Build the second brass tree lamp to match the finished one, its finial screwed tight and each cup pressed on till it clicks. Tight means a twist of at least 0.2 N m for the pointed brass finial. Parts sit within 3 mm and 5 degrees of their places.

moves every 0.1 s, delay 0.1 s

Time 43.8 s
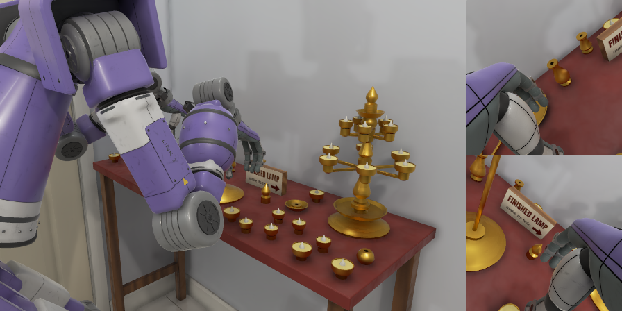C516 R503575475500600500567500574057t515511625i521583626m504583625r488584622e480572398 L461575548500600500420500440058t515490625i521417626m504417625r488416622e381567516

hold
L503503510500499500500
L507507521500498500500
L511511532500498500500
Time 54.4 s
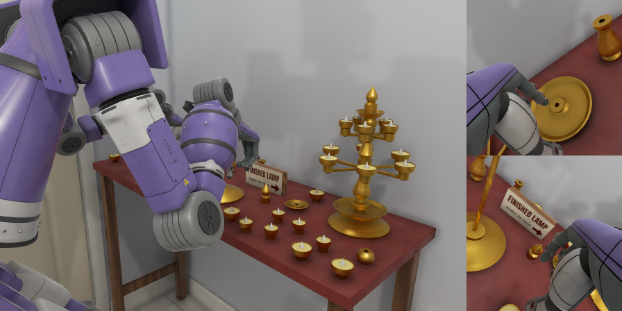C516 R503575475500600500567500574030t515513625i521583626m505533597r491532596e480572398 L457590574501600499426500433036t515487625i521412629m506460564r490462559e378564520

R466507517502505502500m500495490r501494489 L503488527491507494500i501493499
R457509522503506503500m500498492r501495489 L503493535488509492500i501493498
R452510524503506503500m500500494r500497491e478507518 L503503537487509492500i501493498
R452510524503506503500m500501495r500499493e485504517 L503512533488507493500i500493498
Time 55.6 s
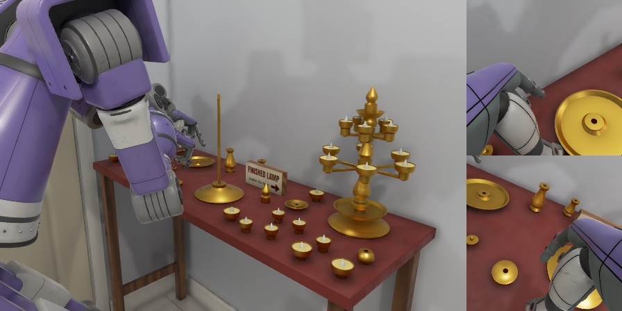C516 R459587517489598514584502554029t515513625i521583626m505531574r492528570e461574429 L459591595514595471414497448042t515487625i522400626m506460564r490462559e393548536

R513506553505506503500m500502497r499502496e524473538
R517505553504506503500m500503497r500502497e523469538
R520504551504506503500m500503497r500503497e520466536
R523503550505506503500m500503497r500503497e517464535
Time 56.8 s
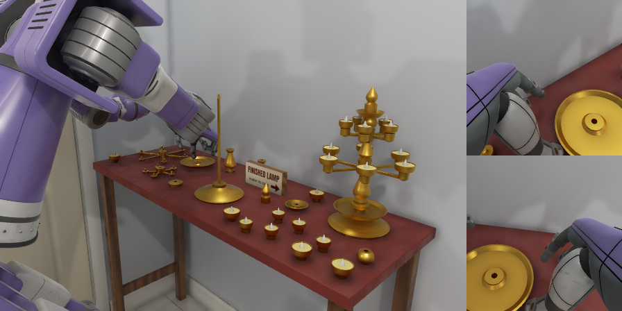C516 R475591564485595528593503538033t515513625i521583626m505540564r490538559e474540466 L459591595514595471415497448043t515487625i522399626m506460564r490462559e392548536

R500509501e499498501 L500509500
R500517501e497497503 L500517500
R500519501e497497503 L500519500
R500517500e497497503 L500517500
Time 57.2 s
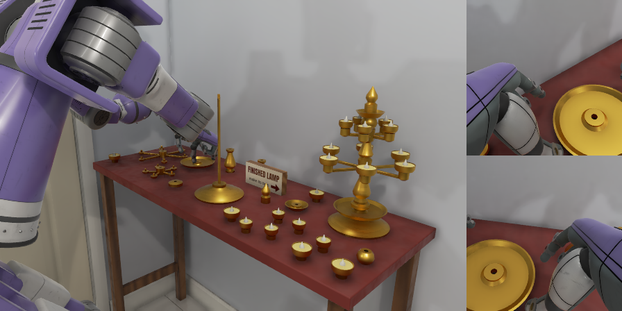C516 R475596564485595528593503538033t515513625i521583626m505540564r490538559e473539467 L459596595514595471414497448043t515487625i522399626m506460564r490462559e393548536

R500515500e496498503 L500515499
R500512501e494498503 L501513498
R498508503e491496505 L502509496
R497503506e490494507 L503503495
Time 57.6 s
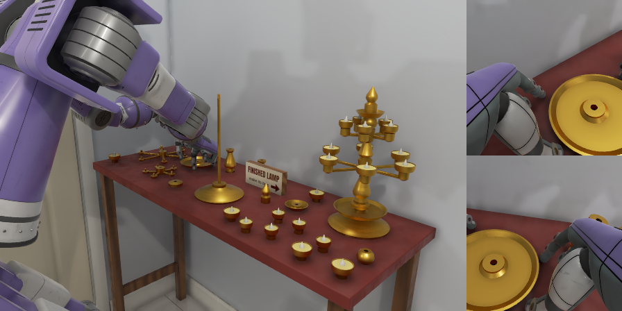C516 R475602564485595528593503538033t515513625i521583626m505540564r490538559e471538468 L460602595514595471414497448043t515487625i522399626m506460564r490462559e395549535

R496501507e490491508 L503500494
R497500506e491491508 L503500494t501500499
Rt502500499i500499499e494493505 L502500496
R499499502t503500499 L501499498t503499499
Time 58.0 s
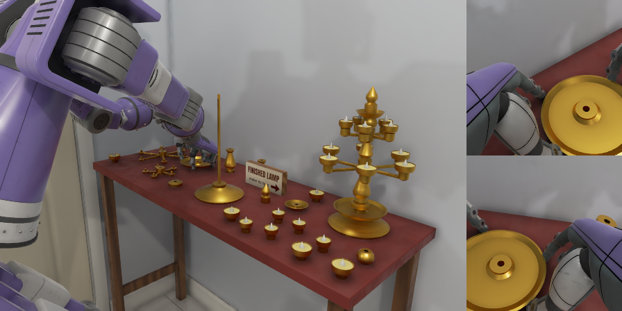C516 R474602567485595528593503538034t513513624i521584625m505540564r490538559e467534471 L461602592514595472415497448043t513488624i522399626m506460564r490462559e394551533

R499496502t505501499i501496499 L501496500t504498499
R498492501t505502500i501495500 L500492500t506497500
R498487501t505503501i502494501 L500487500t507494500
R498485501t502503501i502493501 L501485500t509492500
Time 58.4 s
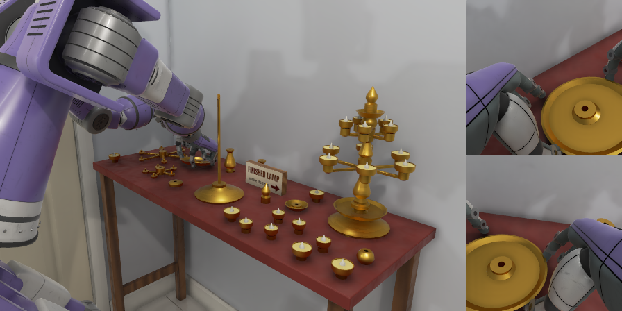C516 R474600567485595528593503538033t518513624i521583625m505540564r490538559e468534472 L461600592514595472414497448043t514488623i522399626m506460564r490462559e393551533

R499489501t499502501i502493501 L501489500t509490500
R498495501t495502501i501492501 Lt509490500
Rt492501500i500492500
Rt498499500i499500499 Lt507494500
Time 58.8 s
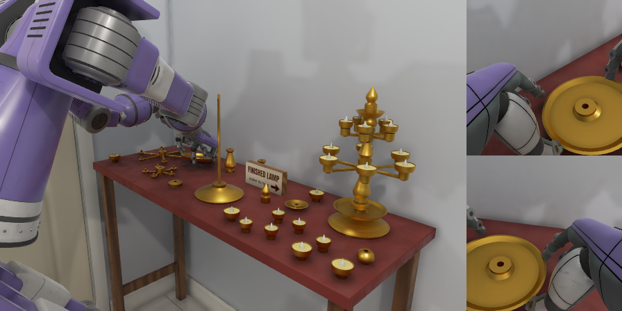C516 R475597567486595528593503537031t514515625i521582626m505540564r490538559e470533471 L460597593514595472414497449038t516483624i522399626m506460564r490462559e392551534

Rt501498499i500503498 Lt505497500
Ri501505498 Lt504501499
Ri502500499 Lt502505499
Ri503494500 L502499499t501504498
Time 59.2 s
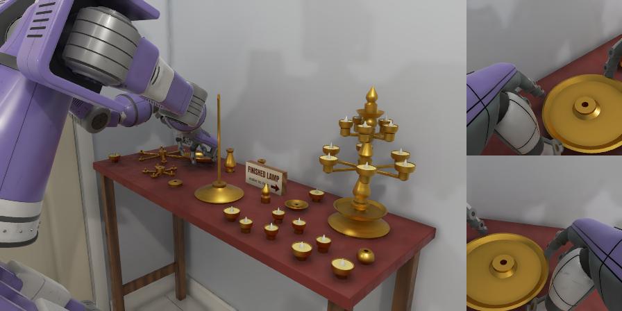C516 R474597567486595528593503537036t515513624i520589624m505540564r490538559e470533471 L461597592514595472414497449039t517484624i522399626m506460564r490462559e392551534

Ri503488500 Lt500501499
Ri503489501
Ri502491501 Lt503497500
Ri501493502 Lt505493500
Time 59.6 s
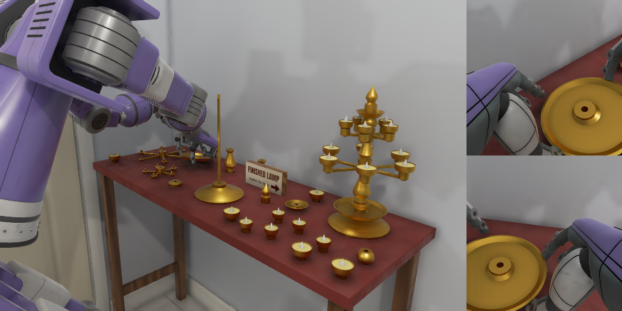C516 R474597567486595528593503537033t515513624i523582625m505540564r490538559e470533471 L461597592514595472414497448045t513489623i522399626m506460564r490462559e392551534

Ri499495501 Lt505489501
Ri497497501 Lt505485501
Ri497498499 Lt505484501
Ri498499498
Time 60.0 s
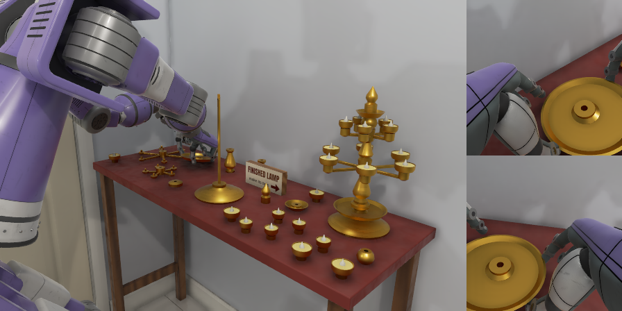C516 R474597567486595528593503537033t515513624i520582627m505540564r490538559e470533471 L461597592514595472414497449038t513482624i522399626m506460564r490462559e392551534

Ri501503498 Lt505495500
Ri504502498 Lt505504500
Ri506498499 Lt504513499
Ri506492500
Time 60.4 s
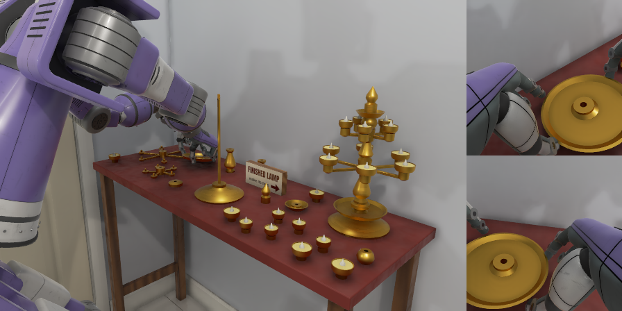C516 R474597567485595528593503537036t515513624i520588624m505540564r490538559e470533471 L461597592514595472414497448036t514480625i522399626m506460564r490462559e392551534

Ri505490501 Lt503505499
Ri503493502 Lt505498499
R498495497i500493502 L499495496t505495499
R495488492501499500500i496494501 L497488490500499500500t505494499
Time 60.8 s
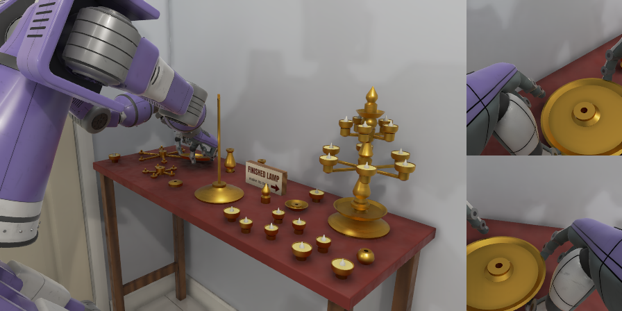C516 R474597567485595528593503537033t515513624i525583626m505540564r490538559e470533471 L461597592514595472414497448047t513491623i522399626m506460564r490462559e392551534

R494483488501498500500i494494500 L496483486500498499500t505494499
R494482486501498500500i494496499 L496482484500498499500t506490500
R495483486501498500500i496498499 L496482484500498500500t506487501
R495483486501498500500i500500498 L495482485500498500500t506486502
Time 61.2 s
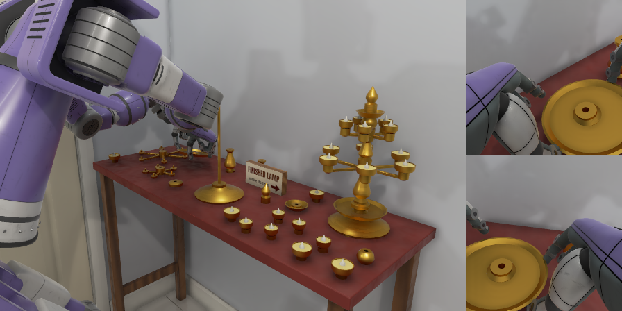C516 R472591562485595529592502538032t515513624i517581626m505540564r490538559e479533467 L459590587515595473415498447042t514486623i522399626m506460564r490462559e386555531

R495481486500497499500i506503499 L496482485t505489502
R495481486i506502499e517493493 L496482484500499499500t504496502
R496481487501498500500i506499500e517492493 L496482485500498499500t503504501
R496482487501498500500i506492500 L497482485t503511500
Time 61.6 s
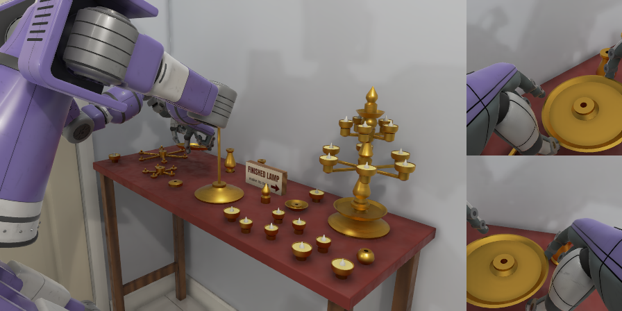C516 R471583555485594529591501541036t515513624i519588624m505540564r490538559e487532463 L457583580516595474417499445035t514480626i522399626m506460564r490462559e381557529

R497481487501497500500i505489501 L498481485500498500500t503512498
R497481487i504491501 L498481485t503508499
R497481487500498500500i501493502 L498480486t504503499
R498481488500498500500i498494501 L498481486500498500500t504501500
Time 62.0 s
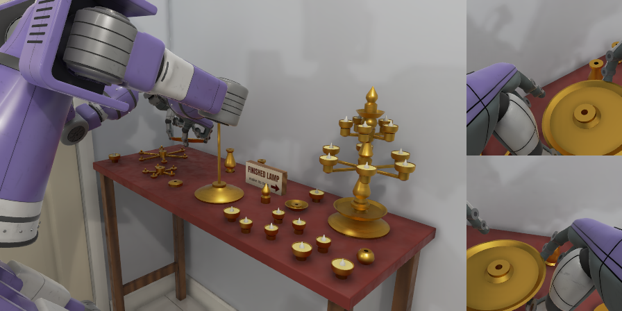C516 R470576550485594530590501543033t515513624i524581625m505540564r490538559e493530460 L455575574517595475418500443051t512495624i522399626m506460564r490462559e377558527

R499480488501498499500i495496501 L498481486t505499500
R499480487501498499500i494498500 L499480486500498499500t505499500
R499480487501498500500i494502498e512490494 L499480487t505499500
R501481487500498500500i498504498 L499481487500498500500t495499499
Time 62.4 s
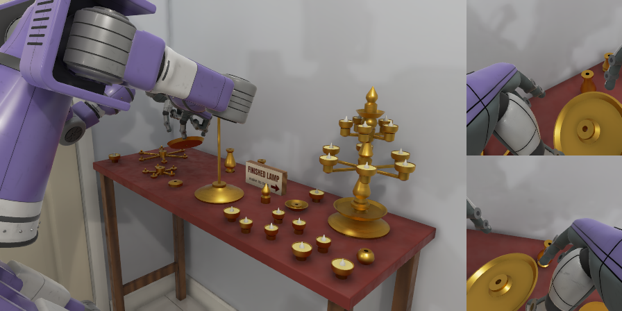C516 R469568545484594531589500545031t515513624i519578626m505540564r490538559e498528457 L455567568519595476419501441051t516496624i522399626m506460564r490462559e375558527

R502481488i502504499 L500481487t489498499
R503482488500498500500i504502500 L500482487500499500500t488498499
R502482489 L501481488500499500500t492499499
R503482488500499499500 L501481488500498500500
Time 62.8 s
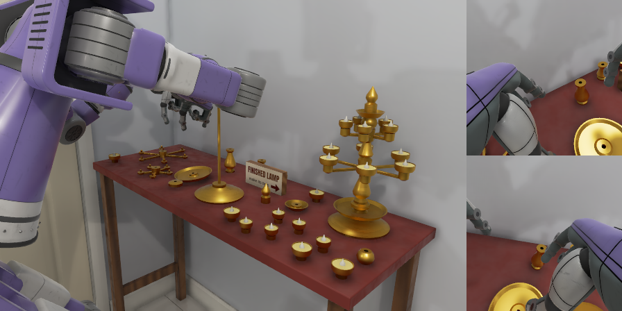C516 R470559539484594531588499548033t515513624i520582625m505540564r490538559e504524454 L455558562519595477421501439049t505494623i522399626m506460564r490462559e375557528

R503482489500498499500 L501482488
R503481489 L502482488501499500500e508498503
R503481489501499500500 L503481488501499500500
R504482489501499500500e509489493 L503481488500499500500
